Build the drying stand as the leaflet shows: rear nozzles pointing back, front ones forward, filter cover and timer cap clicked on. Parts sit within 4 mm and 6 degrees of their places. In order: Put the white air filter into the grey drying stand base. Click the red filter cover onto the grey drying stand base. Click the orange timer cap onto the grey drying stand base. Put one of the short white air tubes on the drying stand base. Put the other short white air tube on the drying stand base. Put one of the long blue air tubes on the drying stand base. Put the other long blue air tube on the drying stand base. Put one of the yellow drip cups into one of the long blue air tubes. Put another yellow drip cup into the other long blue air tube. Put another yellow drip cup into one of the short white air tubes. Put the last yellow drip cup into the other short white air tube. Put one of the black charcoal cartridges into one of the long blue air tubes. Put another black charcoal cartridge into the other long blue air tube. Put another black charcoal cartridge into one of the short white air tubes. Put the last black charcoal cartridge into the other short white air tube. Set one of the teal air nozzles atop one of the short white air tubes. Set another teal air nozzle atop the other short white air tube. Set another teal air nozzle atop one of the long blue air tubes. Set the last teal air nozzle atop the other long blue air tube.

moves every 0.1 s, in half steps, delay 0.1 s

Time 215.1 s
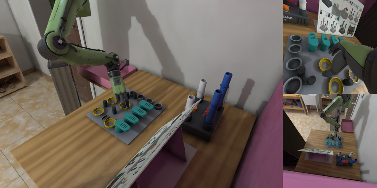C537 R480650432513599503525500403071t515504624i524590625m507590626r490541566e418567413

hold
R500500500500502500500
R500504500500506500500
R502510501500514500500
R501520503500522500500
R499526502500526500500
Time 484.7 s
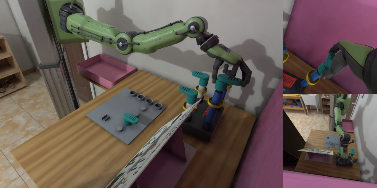C537 R580586383516596477581474448078t515499625i524591626m506594625r490543556e488570433

R501518503
R502514501
R500514500
R498510499
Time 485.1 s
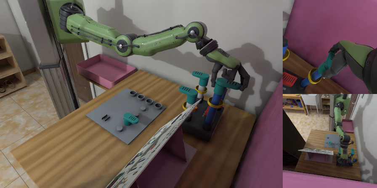C537 R580590383516596477581474448078t515499625i524591626m506594625r490543556e488573433

R499504502500500500500
R499500502
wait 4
R498500499
hold
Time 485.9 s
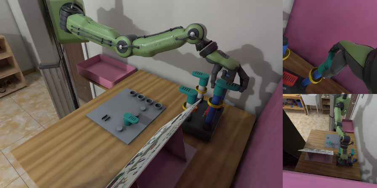C537 R580591383516596477581474447078t515499625i524591626m506594625r490543556e488574433

hold
R499498502500500500500
hold
R499500502t500518501i498493500m501491500
R498504499t500515501i498495500m501492500
R497508501t500512501i498496500m501494500
R497512501499500502500t500510501i499497500m501495500
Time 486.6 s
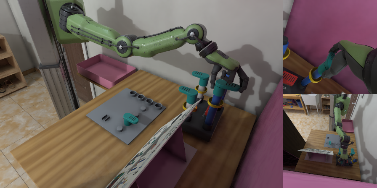C537 R580592383515596476581474447079t515499625i523592626m506594626r490543556e488574433

R499514502t500509501i499498500
R499514502t500508501m501496500
R499512502498502499500t500507501i499499500
R498508499r500500501
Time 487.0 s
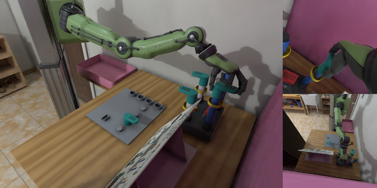C537 R580595383514596476581475447080t515498625i523592626m506594626r490543556e487575433

R498506499t500505500m501497500
R500506500t500502500i500499500m500499500
Rt500499500i500501500m500501500r500500499
Rt500498500i500502500m500502500r500500499
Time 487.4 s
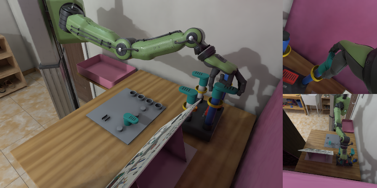C537 R579595383515596475581474447081t515498624i523593625m506595625r490543556e487577433

Rt500497500i500503500m500503500
Rt500496500i500504500m500504500
Rt500492499i500508500m500509500r500498504
Ri500508499r500499505
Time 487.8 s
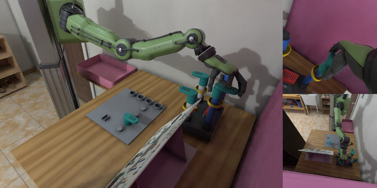C537 R580596383515596475581474447090t515494624i523597625m506599625r490543556e487577433

Ri500506499r500500507
Rr500499506
Rr500499505
hold
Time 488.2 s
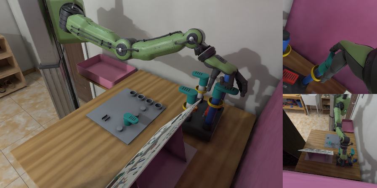C537 R580596383515596475581474447096t515488623i523605625m506606625r490541564e487577433

R500498500r500499502
R500488500
R500474500500498500500
R500460500
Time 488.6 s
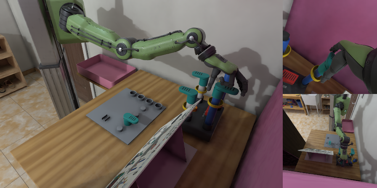C537 R580594383515596475581474447096t515488623i523605624m506606625r490540566e487577433

R499454502501498498500
R499458502501498498500
R500468500
R500484500500498500500
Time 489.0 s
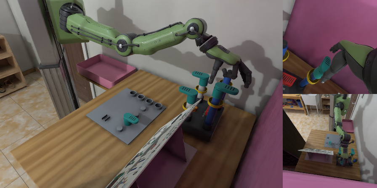C537 R580586383516596476581473448096t515488623i523605624m506606625r490540566e488572433

hold
R500500500
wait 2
R501494504
R504490514500498500500t500501500i500499500
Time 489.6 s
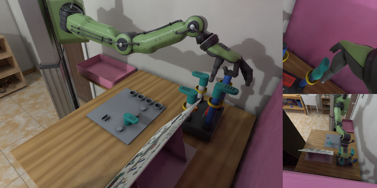C537 R580585383516596476582473449096t515488623i523605624m506606625r490540566e488571433

R510492533499496497500i501500500
R513496551497494497500i500501500
R508508564492494497500t500499500i500501500
R497518566490494499500
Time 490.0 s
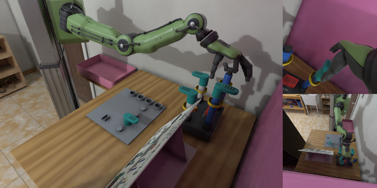C537 R581583389518595476583472451096t515489623i524606624m506606625r490540566e489573435

R481534563489494501500
R465540554487496500500
R450548549487498502500
R441554544487498502500
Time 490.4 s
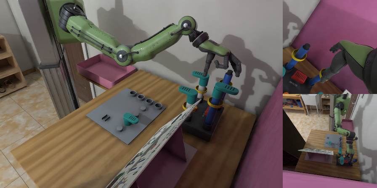C537 R578589402520593468584467457096t515488623i524605624m506606625r490540566e484589435

R434562546489498503500
R432568547493498502500
R434572552
R440576554503498499500
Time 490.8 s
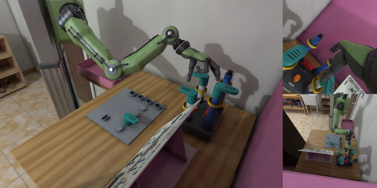C537 R565601411520590461585464461096t515488623i524605624m506606625r490540566e472604430

R447580558509498497500
R453582560516500497500
R458582562520500496500
R465578562522500497500
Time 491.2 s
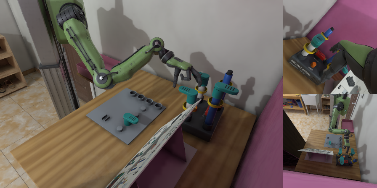C537 R553617422522591466585465460096t515488623i524605624m506606625r490540566e458614426

R471568556522502497500
R477554545520502496500
R483540532516502497500
R489526522511502499500
